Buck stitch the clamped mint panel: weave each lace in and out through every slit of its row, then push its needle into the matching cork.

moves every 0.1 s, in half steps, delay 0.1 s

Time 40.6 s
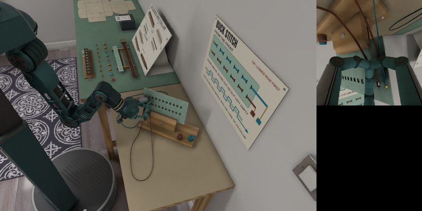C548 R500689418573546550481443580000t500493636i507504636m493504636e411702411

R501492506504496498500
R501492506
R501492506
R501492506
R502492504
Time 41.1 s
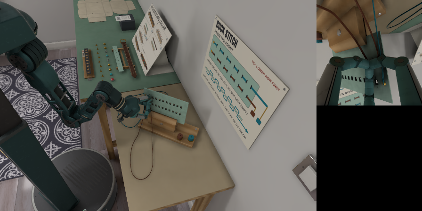C548 R500688419572545553479441578000t500493636i507504636m493504636e412701410

hold
hold
R502498504500500498500
hold
hold
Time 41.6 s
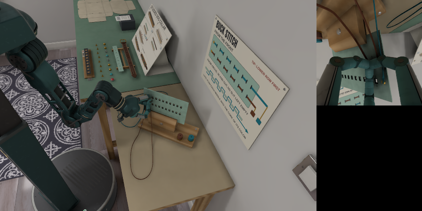C548 R500687419572544553479441578000t500493636i507504636m493504636e413701410

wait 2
Rt500501498i497498497m504498497
Rt500495499i503502499m498501499
Rt500491500i507504501m494504500
Ri508504502m493504501
R502498504i508505503
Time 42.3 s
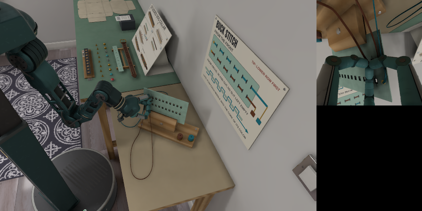C548 R500687419572544553479441578007t500487636i509505634m490506636e413701410

Ri508504503
Ri507504503
Ri507504503
Ri506504504
R500500504m499501500
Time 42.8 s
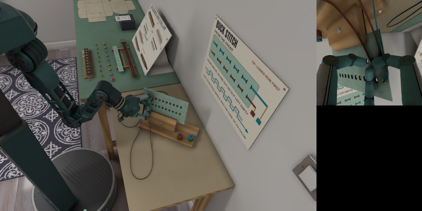C548 R500687419572544553479441578015t500484636i514508635m486508636e413701410

R496502498i505503504
R493504489
R490504483i504502503
R488502481m501500500
R479494474i497499499
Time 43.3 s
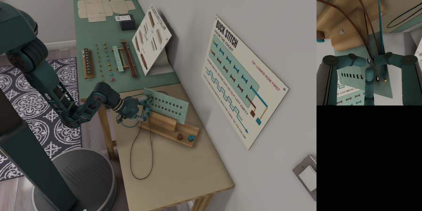C548 R499687416572544553479441578020t500484636i518511639m485509636e412701409

R475486469i496498498
R493470471503510494500
R519452476507520489500
R537434474512530485500i499499499
R546418469514538481500
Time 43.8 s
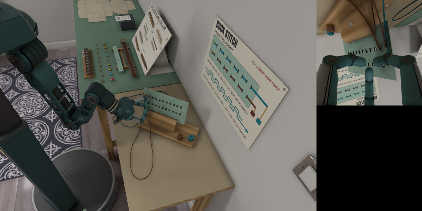C548 R498679409579538547483439578017t500484636i515509637m486508636e413701407

R550408465520544478500
R552406465527548475500
R552412467531548475500
R547420471533548475500
R545428475537546476500
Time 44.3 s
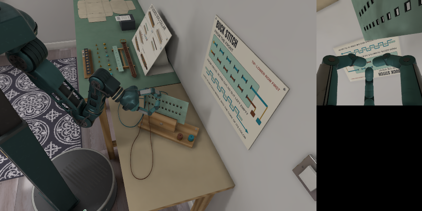C548 R512655399598513515500425566016t500484636i514508637m486508636e428695407

R543436478539546478500
R540448484538546480500
R537456490538546480500
R535468496540546480500
R532476501540546480500
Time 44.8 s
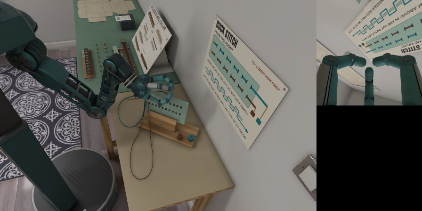C548 R523639393596495473505406534016t500484636i514508637m486508636e441687413

R527488511538546482500
R522496518538546482500
R519506528536548482500
R514516538536550482500
R507528551534550482500
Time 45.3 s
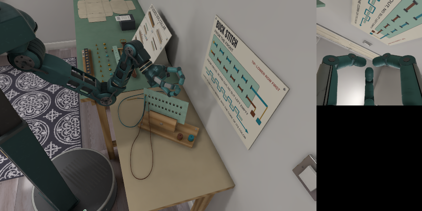C548 R529638397575496433495400499016t500484636i514508637m486508636e450679426

R500538558532552481500
R493550568528552481500
R484564573526554481500
R474578576524554480500
R466590575522552480500
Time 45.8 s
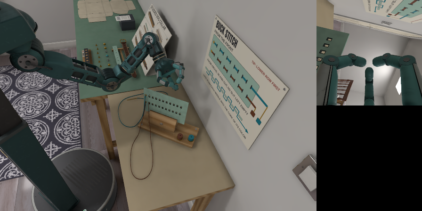C548 R526652413535508407472406482016t500484636i514508637m486508636e453671441

R457598568518550482500
R449600559516550484500
R445598548514548485500
R444592536511542489500
R449578527507536491500
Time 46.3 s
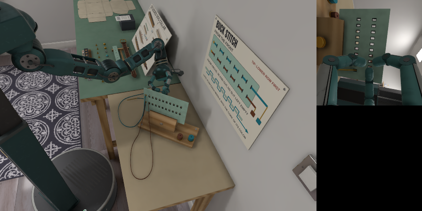C548 R513678429493519402450414487016t500484636i514508637m486508636e452665450

R456562519505530492500
R466544513504522496500
R477530508504514498500
R490516503502508498500
hold
